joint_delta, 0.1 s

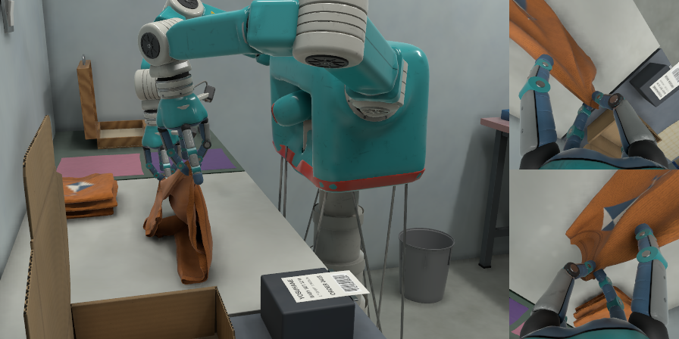R joints 115 26 -110 91 123 -60 70, 419 -25 103, -9 0 -100, 100 1 -9, 0, tips 0 -6 124, 76 0 122, 0 8 123, -75 0 122. L joints 104 76 -91 110 -64 88 -128, 401 291 215, -16 0 -99, -99 0 16, 0, tips 0 5 123, 75 0 122, 0 -7 126, -75 0 122. Torso joints 386. Base. Camera 522 1218 484, -23 -93 -28, -97 24 0

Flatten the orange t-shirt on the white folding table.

R503508508504509490496501t500529476i500500500m500464466r499500500 L509506506507502509507500t500471476i501500500m500542458r499500500
